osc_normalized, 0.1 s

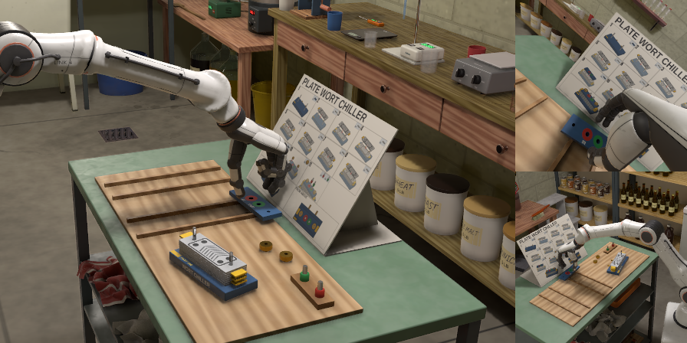R 799 -212 69, -1 0 -100, 97 -26 -1, 57, tips 21 27 177, 34 105 178, 9 106 178, -14 57 94, -30 55 84. Base. Camera -363 -1322 806, 66 63 -40, 70 -72 3

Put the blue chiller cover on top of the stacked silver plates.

[0.001, 0.000, -0.044, 0.000, 0.000, 0.000, 0.17, 0.000, 0.000, 0.000, 0.000, 0.000, 0.000, 0.000, 0.000, 0.000, 0.000, 0.000, 0.000, 0.000, 0.000, 0.000, 0.000, 0.000, 0.000]
